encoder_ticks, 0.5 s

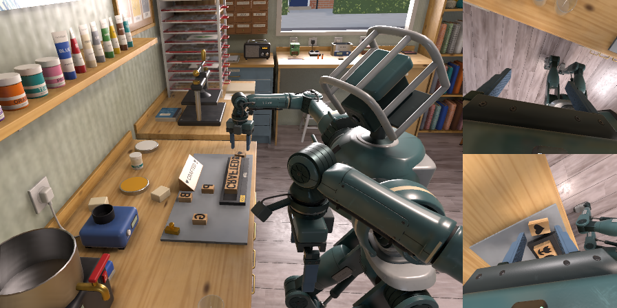R joints 119 89 -114 98 -89 95 -62, 374 -509 66, 0 0 -100, -95 32 0, 58. L joints 4 114 30 125 -50 101 -135, 276 312 242, 0 0 -100, 0 -100 0, 110. Torso joints 330. Base. Camera 398 768 721, 1 -88 -48, -100 0 -2
3401,3055,747,3163,1041,3124,1343,58,2093,3346,2390,3473,1478,3194,512,110,330,0,0,2048

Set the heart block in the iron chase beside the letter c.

3361,3057,728,3165,1031,3067,1348,33,2094,3346,2390,3473,1478,3195,512,110,330,0,0,2048
